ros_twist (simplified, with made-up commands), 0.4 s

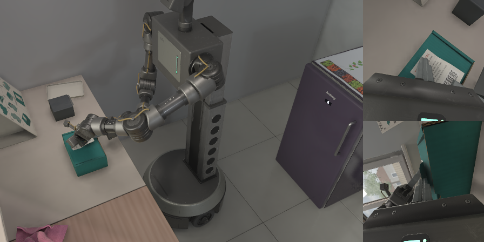R 545 -58 97, 99 -5 -14, -14 1 -99, 0. L 638 -61 96, 24 -56 -79, -92 -38 -1, 0. Base. Camera 855 1274 1457, -39 -61 -69, -86 51 3

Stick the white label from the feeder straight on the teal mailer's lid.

right_twist: {linear: {x: 0.000, y: 0.002, z: 0.000}, angular: {x: 0.02, y: 0.00, z: 0.02}}
right_gripper: {position: 0.015}
left_twist: {linear: {x: 0.000, y: 0.000, z: 0.000}, angular: {x: 0.00, y: 0.00, z: 0.00}}
left_gripper: {position: 0.000}
cmd_vel: {linear: {x: 0.000, y: 0.000}, angular: {z: 0.000}}
